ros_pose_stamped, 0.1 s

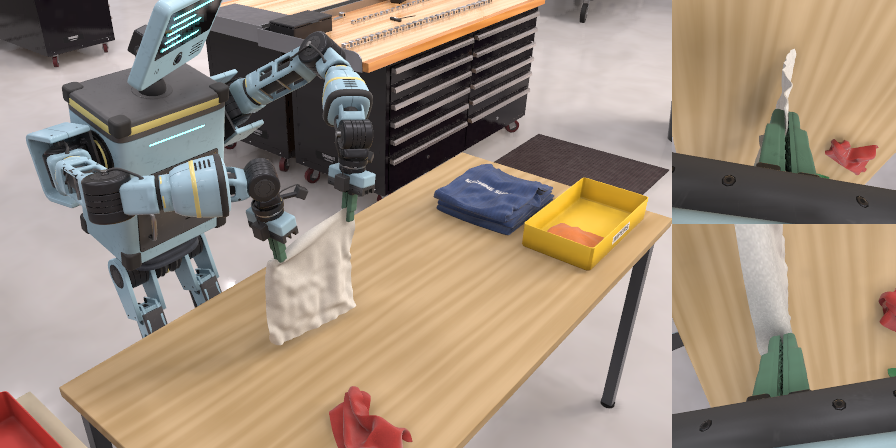R 528 -48 287, -1 17 -99, 100 1 -1, 2. L 529 182 290, 1 -15 -99, 100 1 1, 2. Base. Camera 1522 -909 1138, -59 62 -51, 73 68 -2
right_pose: {position: {x: 0.5277, y: -0.0482, z: 0.2874}, orientation: {x: -0.701, y: -0.708, z: -0.058, w: 0.063}}
right_gripper: {position: 0.0018}
left_pose: {position: {x: 0.5290, y: 0.1820, z: 0.2899}, orientation: {x: 0.702, y: 0.708, z: -0.049, w: 0.058}}
left_gripper: {position: 0.0019}
base: {forward: 0.0000, left: 0.0000, turn_left: 0.000}

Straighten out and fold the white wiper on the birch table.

right_pose: {position: {x: 0.5051, y: -0.0489, z: 0.2710}, orientation: {x: -0.701, y: -0.709, z: -0.057, w: 0.051}}
right_gripper: {position: 0.0000}
left_pose: {position: {x: 0.5076, y: 0.1825, z: 0.2733}, orientation: {x: 0.703, y: 0.708, z: -0.040, w: 0.062}}
left_gripper: {position: 0.0000}
base: {forward: 0.0000, left: 0.0001, turn_left: 0.000}
